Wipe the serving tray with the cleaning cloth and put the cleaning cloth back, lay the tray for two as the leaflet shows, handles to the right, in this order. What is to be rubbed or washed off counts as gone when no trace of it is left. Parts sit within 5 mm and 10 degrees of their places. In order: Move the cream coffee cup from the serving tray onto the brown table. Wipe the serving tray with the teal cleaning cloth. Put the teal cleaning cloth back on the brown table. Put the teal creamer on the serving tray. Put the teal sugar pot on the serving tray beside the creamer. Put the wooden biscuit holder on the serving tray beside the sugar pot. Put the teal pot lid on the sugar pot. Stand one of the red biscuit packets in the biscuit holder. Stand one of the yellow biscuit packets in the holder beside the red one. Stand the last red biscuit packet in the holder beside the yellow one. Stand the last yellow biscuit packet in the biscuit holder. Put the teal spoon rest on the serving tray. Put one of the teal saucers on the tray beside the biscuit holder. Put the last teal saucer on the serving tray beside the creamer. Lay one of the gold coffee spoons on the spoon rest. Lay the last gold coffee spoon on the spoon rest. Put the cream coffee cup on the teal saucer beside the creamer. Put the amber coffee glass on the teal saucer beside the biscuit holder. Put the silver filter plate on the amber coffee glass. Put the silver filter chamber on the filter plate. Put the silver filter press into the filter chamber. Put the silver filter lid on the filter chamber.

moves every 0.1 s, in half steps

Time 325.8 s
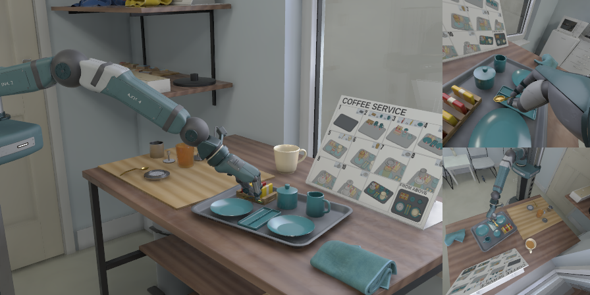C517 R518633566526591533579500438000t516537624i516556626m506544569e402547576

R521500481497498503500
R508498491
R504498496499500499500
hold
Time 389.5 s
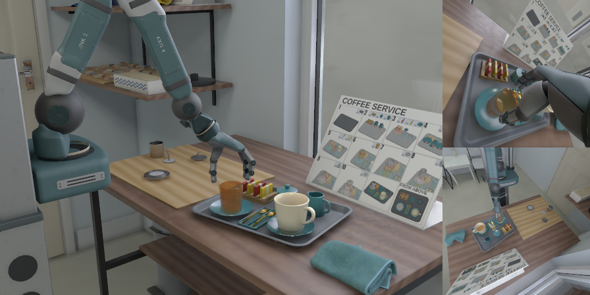C517 R503622574501600499597499526075t515502624i521592626m504592625e437491554

hold
R500500500
hold
hold
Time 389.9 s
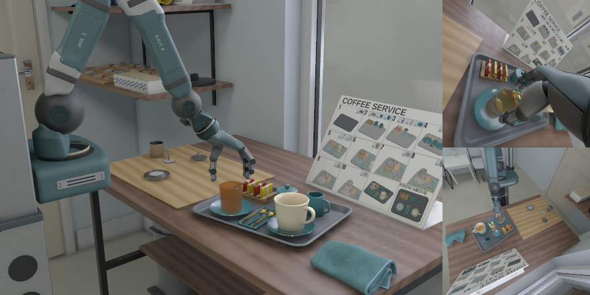C517 R503621574501600499597500526075t515502624i521592626m504592625e436490554

hold
Rt500498500i499502500m500494499
Rt500494500i497507500m500477491
Rt500490500i495511499m501457470
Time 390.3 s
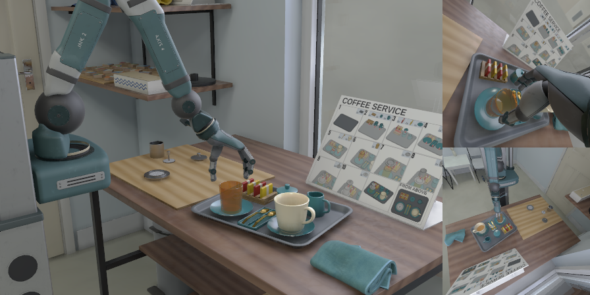C517 R503621574501600499597500526075t515500624i520595626m504583623e436490554

Rt500489499i495511498m502460455
Rt500492498
Rt500496499
Rm500498493
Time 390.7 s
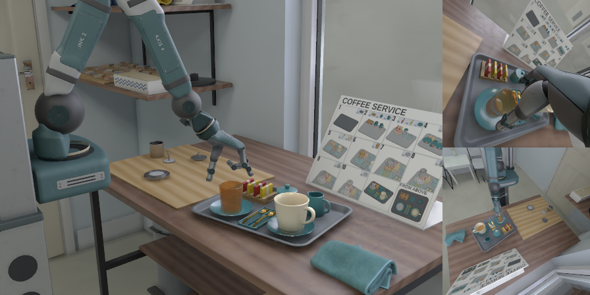C517 R503621574501600499597500526071t515489623i516605624m506544579e436490554

Rm500500495
R499500504500498500500t500504501i500496501
R492506529500492500500t500509503i500495502
R485510557500484500500t500503501i500497501
